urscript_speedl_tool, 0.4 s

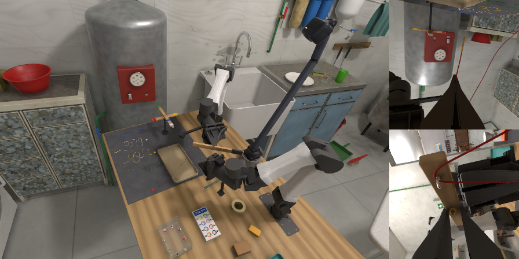R 121 587 609, 39 1 -92, -3 100 0, 17. L 83 704 607, -67 12 73, -74 -6 -67, 0. Camera 854, 5 64 77, 100 -8 0

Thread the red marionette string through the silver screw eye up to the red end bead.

speedl(in_tool([0.000, 0.000, 0.000, 0.00, 0.00, 0.00]), a=5) # right
rq_move(232) # right
speedl(in_tool([0.042, -0.010, -0.074, -0.55, 0.34, -0.14]), a=5) # left
rq_move(255) # left
